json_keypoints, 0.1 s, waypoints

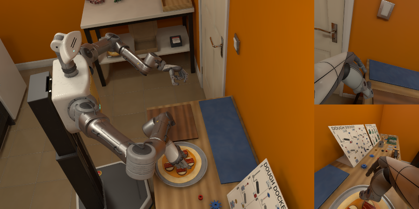R 478 -396 135, 52 2 -86, 2 -100 -1, 32, tips 13 18 134, 16 84 135, 7 47 80, -11 44 71. L 612 147 134, 16 -75 -64, -98 -21 0, 17, tips 16 -27 123, 18 -74 124, 7 -47 80, -11 -43 71. Base. Camera 295 -1196 1330, 8 71 -70, 97 -22 -12
{"right": {"points": [416.3, -397.4, 237.6, 477.8, -369.7, 135.0, 478.8, -421.3, 134.7], "thumb": [13.2, 17.8, 134.3], "index": [16.4, 83.7, 135.4], "middle": [7.0, 47.5, 80.4], "ring": [-10.7, 43.5, 71.3]}, "left": {"points": [592.9, 236.6, 211.3, 593.7, 142.9, 134.0, 630.0, 150.7, 133.9], "thumb": [15.8, -27.2, 122.7], "index": [17.7, -73.8, 123.8], "middle": [7.0, -47.3, 79.9], "ring": [-10.8, -43.3, 71.2]}, "base": [0.0, 0.0, 0.000]}

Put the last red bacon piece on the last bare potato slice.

{"right": {"points": [406.3, -409.3, 244.1, 472.8, -381.1, 144.9, 474.5, -432.4, 144.8], "thumb": [13.6, 18.4, 133.6], "index": [16.4, 83.8, 135.4], "middle": [7.0, 47.4, 80.4], "ring": [-10.7, 43.5, 70.4]}, "left": {"points": [593.0, 236.3, 211.5, 593.8, 143.0, 133.8, 630.0, 150.7, 133.7], "thumb": [15.6, -27.2, 122.6], "index": [16.9, -73.8, 123.8], "middle": [7.2, -47.5, 79.2], "ring": [-10.9, -43.2, 71.3]}, "base": [0.5, -0.9, 0.001]}
